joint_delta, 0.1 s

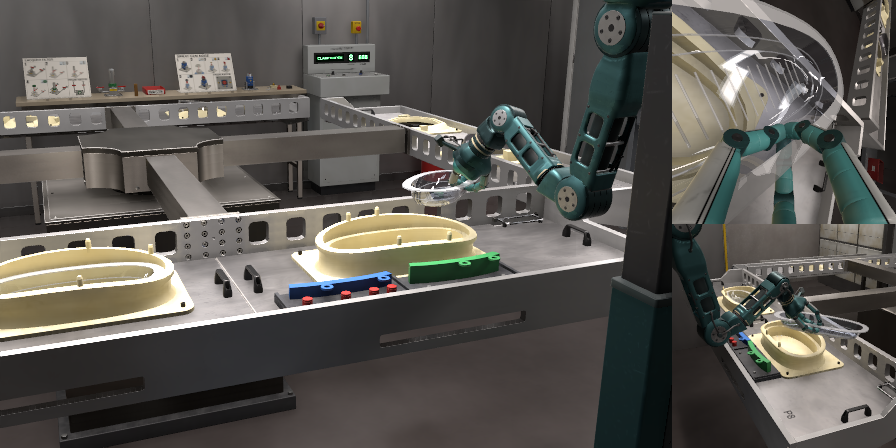R joints -8 7 119 19 -86 84, 544 52 1079, 68 -26 -69, -3 -95 32, 1, tips 0 -5 150, 6 3 152, -12 7 154. Torso joints 838. Base. Camera -1036 1012 1523, 89 -35 -29, -36 -93 0

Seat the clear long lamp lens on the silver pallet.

R356560463357485713535t500524482i468481469m537478468 B500500500
